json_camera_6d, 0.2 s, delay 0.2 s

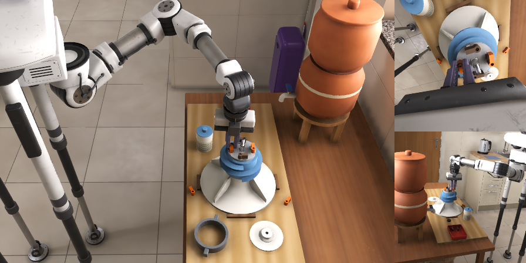R 104 36 1186, -1 70 71, 100 6 -4, 12. Camera 1078, 1 -70 -72
{"arm": {"position": [0.104, 0.036, 1.186], "rotation": [0.070, -0.713, 0.698, 0.997, 0.059, -0.040], "gripper": 0.012}}

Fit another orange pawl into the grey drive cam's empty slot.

{"arm": {"position": [0.104, 0.038, 1.188], "rotation": [0.002, -0.714, 0.700, 1.000, 0.008, 0.006], "gripper": 0.008}}
